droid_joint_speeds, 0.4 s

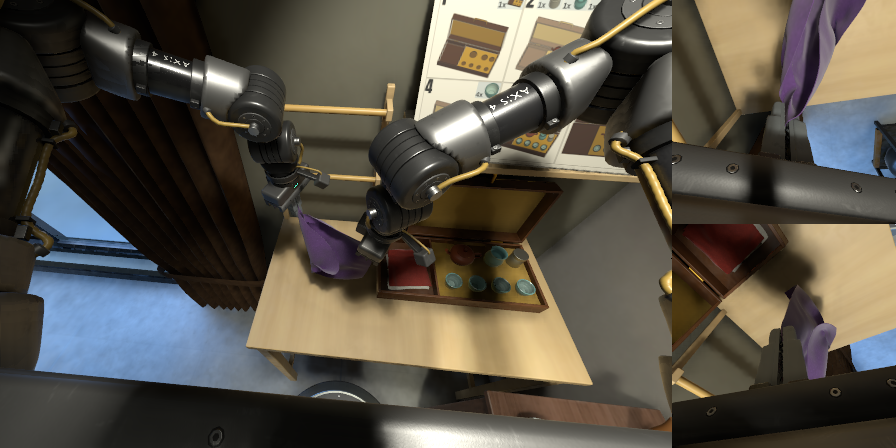R joints 109 5 -111 125 -67 -10 -37, 433 -49 291, 26 7 -96, -88 43 -20, 2. L joints 112 18 -121 106 -58 7 61, 529 137 293, 11 -5 -99, -89 44 -12, 2. Torso joints 888. Base. Head 5 52. Camera 126 7 758, 62 5 -78, 8 -100 0

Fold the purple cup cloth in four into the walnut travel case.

[0.00, 0.00, 0.00, -0.01, 0.00, 0.01, 0.00, 0.97, 0.00, 0.01, 0.00, 0.00, 0.00, 0.00, 0.00, 0.96, 0.000, 0.000, 0.000, 0.000, 0.00, 0.00]
